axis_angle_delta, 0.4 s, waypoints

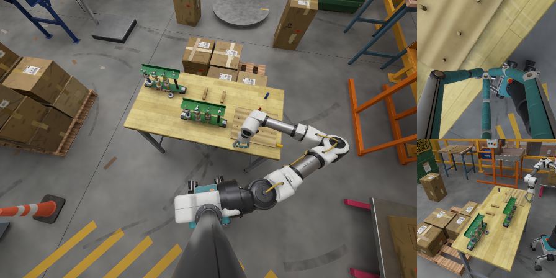R 349 -270 43, 0 1 -100, -97 25 0, 12, tips 0 -13 198, 9 5 198, -12 6 198. Base. Camera 42 -18 1041, 36 -4 -93, -13 -99 -1

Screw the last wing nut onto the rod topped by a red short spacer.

position: 6.3 7.6 6.5; rotation: -0.10 0.50 0.86 0.3; gripper: 0.0; thumb: 0.0 0.5 -0.1; index: -0.7 -0.4 -0.3; middle: 0.8 -0.4 -0.3
base: 0.0 0.0 0.0
